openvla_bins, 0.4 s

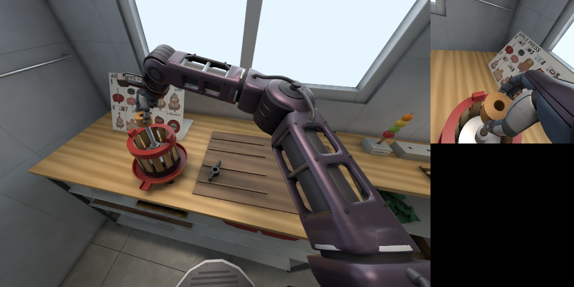R -228 -86 455, -31 80 52, -53 -60 60, 41, tips 13 13 104, 20 66 105, 5 67 105, -8 35 47, -18 35 42. Base. Camera 526, 0 -71 -70

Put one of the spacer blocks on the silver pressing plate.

129 133 133 131 129 127 83 128 128 128 128 128 128 128 128 128 128 128 128 128 128 128 128 128 128
